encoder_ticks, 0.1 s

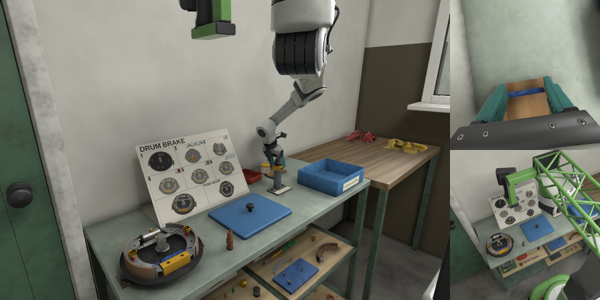R joints 65 76 -124 52 -111 53 95, 762 -445 838, 1 -43 -90, -100 -1 0, 65. Torso joints 557. Base. Camera -78 554 1313, 76 -59 -29, -62 -78 -3
2791,2918,640,2635,789,2655,3133,65,557,0,0,2048

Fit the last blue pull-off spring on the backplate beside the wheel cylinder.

2820,2982,632,2768,777,2687,3188,55,557,0,0,2048
